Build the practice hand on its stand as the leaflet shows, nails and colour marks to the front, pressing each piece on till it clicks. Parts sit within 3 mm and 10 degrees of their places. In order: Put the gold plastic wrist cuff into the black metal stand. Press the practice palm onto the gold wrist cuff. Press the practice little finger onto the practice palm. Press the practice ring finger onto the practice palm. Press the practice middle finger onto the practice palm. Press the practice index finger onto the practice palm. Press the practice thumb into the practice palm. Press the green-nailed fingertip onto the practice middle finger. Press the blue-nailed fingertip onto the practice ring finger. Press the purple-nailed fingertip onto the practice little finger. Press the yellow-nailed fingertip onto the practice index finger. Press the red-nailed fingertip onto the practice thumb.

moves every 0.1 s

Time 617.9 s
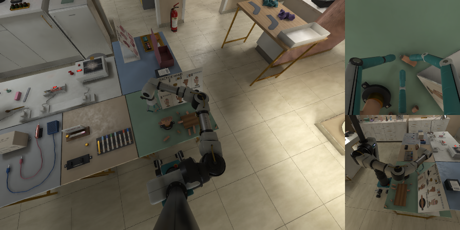C567 R458739367501600499572500569037t500475700i521513699m478512700e544665345

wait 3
R500499499
hold
hold
R501505499
R501511499
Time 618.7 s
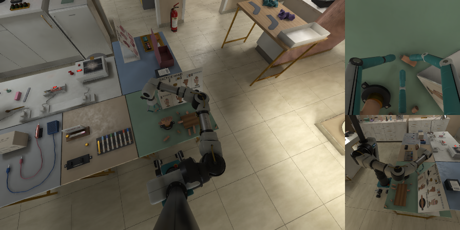C567 R458739367501600499572500569037t500475700i521513699m478512700e544665345

R502518500
R501521500501500501500
R500518499
R500513499
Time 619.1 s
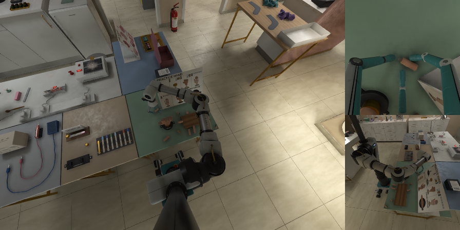C567 R459746367500600500572500569037t500475700i521513699m478512700e545669345

R499506499
hold
hold
hold
Ri493496500m508496500
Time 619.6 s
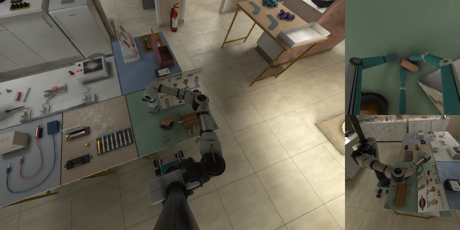C567 R459747367500600500572500569036t500475700i521513699m479512700e545669344

hold
Ri493495500m508495500
Ri495497500
Ri497498500
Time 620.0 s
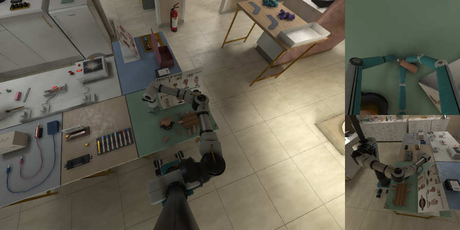C567 R459747367500600500572500569024t500475700i513507700m486507700e545669344

Ri496498500m504499499
Ri495498499m506498498
Ri493497499m507498498
Ri492498498m508498497
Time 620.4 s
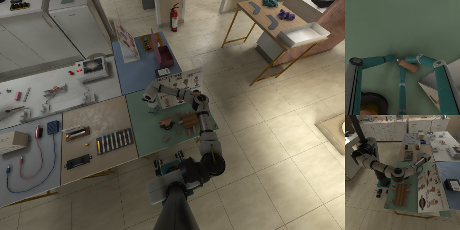C567 R459747367500600500572500569022t500475700i513506700m487506700e545669344

Ri491498497m509498497
Ri491500497m510498497
hold
hold
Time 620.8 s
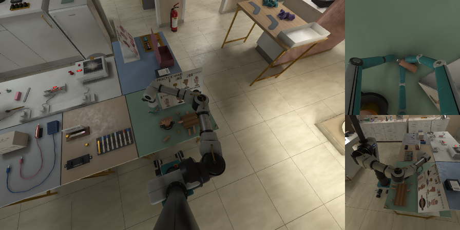C567 R459747367500600500572500569022t500475700i512506700m488506699e545669344

R500495498
R500490498499501502500
R499484497497505509500
R499480496495510518500
